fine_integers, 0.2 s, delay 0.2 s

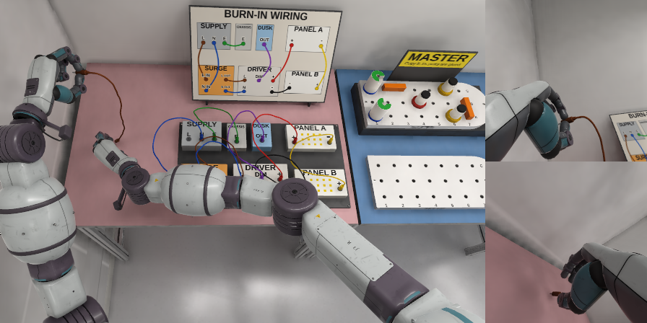R 839 382 73, 63 -5 -78, 65 57 50, 33, tips 21 31 153, 34 85 155, 9 85 155. L 864 371 440, 55 -52 -65, -78 -4 -63, 0, tips 25 -45 133, 29 -70 136, 9 -56 78. Base. Camera 216 198 1201, 38 -18 -91, -28 -96 7
83946,38199,7324,11727,21995,3580,3305,2091,3111,15325,3357,8451,15481,891,8461,15461,86440,37075,44045,-17959,21134,-12619,0,2468,-4532,13265,2853,-6964,13554,867,-5617,7839,0,0,0

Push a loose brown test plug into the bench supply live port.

88208,37400,3949,11512,21909,4279,3290,2105,3114,15323,3354,8449,15479,889,8458,15457,86359,37117,44078,-17949,21131,-12642,0,2593,-5811,12647,3002,-5657,12795,870,-5620,7830,3,-1,1
